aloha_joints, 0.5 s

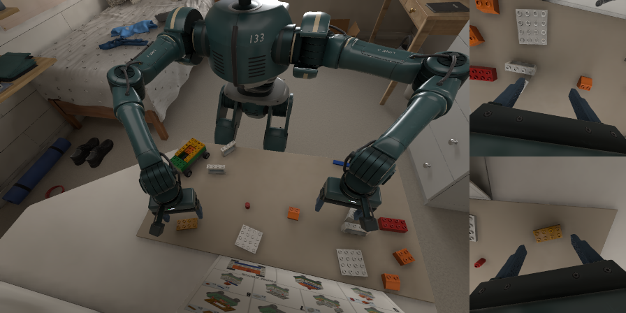R joints 93 5 -108 54 -77 77 24, 574 -37 61, 0 0 -100, 39 -92 0, 88. L joints 103 68 -110 100 -86 81 33, 447 373 89, 0 -1 -100, 4 -100 1, 88. Torso joints 306. Base. Camera 744 225 653, -56 -25 -79, -32 95 -7
[1.792, 1.186, -1.922, 1.744, -1.509, 1.409, 0.582, 0.80, 1.623, 0.093, -1.889, 0.949, -1.341, 1.352, 0.421, 0.80, 0.306, 0.000, 0.000, 0.000]

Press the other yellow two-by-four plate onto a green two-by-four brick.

[1.753, 1.229, -1.911, 1.581, -1.509, 1.400, 0.404, 0.80, 1.605, 0.066, -1.889, 0.896, -1.342, 1.351, 0.389, 0.80, 0.306, 0.000, 0.000, 0.000]
